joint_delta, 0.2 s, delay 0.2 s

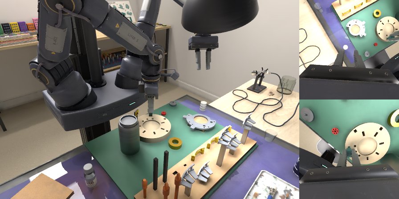R joints -23 48 31 112 -47 53 34, 307 59 68, 0 0 -100, 79 -61 0, 13. L joints -44 -17 -55 122 -19 47 -40, 359 302 197, 35 -24 -90, -57 -82 0, 28. Torso joints 444. Base. Camera 795 -361 488, -66 56 -51, 65 76 0

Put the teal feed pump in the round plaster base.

R495520481506479474514498 B500500500
